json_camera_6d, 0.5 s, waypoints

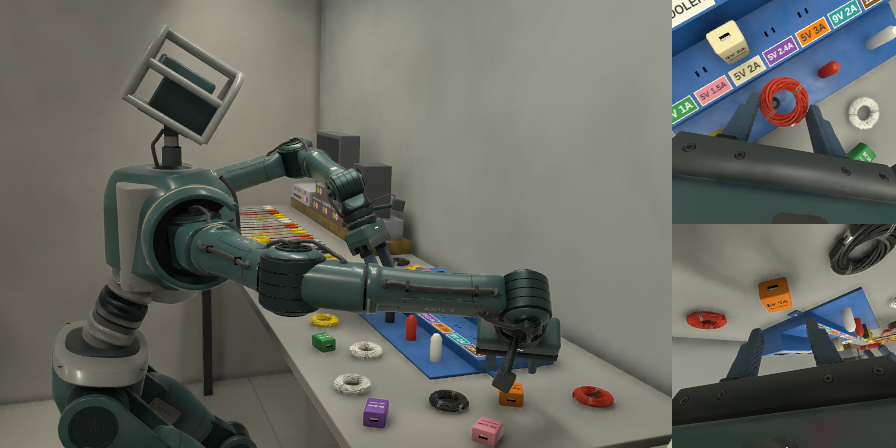R 268 212 1014, 13 56 82, -98 -6 20, 50. L 104 114 1355, 40 92 -1, -41 17 -89, 56. Base. Camera 463, 2 -98 -19
{"right": {"position": [0.268, 0.212, 1.014], "rotation": [-0.158, 0.825, -0.542, -0.978, -0.056, 0.200], "gripper": 0.050}, "left": {"position": [0.104, 0.114, 1.355], "rotation": [0.819, -0.360, -0.448, -0.413, 0.173, -0.894], "gripper": 0.056}, "base": [0.000, 0.000, 0.000]}

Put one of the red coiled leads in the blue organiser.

{"right": {"position": [0.268, 0.212, 1.014], "rotation": [-0.156, 0.825, -0.544, -0.979, -0.055, 0.198], "gripper": 0.050}, "left": {"position": [0.137, 0.149, 1.272], "rotation": [0.671, -0.329, -0.664, -0.663, 0.134, -0.736], "gripper": 0.046}, "base": [0.000, 0.000, 0.000]}
